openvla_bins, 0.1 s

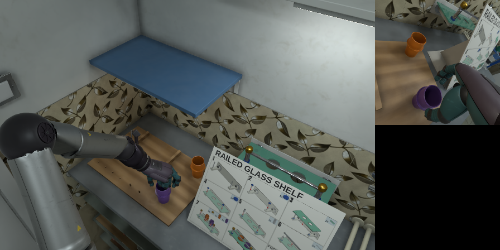R -89 209 1052, 0 73 68, 100 -2 2, 63, tips 15 8 124, 24 86 125, 7 86 125, -10 40 66, -21 39 60. Base. Camera 1834, 0 -74 -68

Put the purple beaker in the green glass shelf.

128 130 130 128 128 128 169 128 128 128 128 128 128 128 128 128 128 128 128 128 128 128 128 128 128
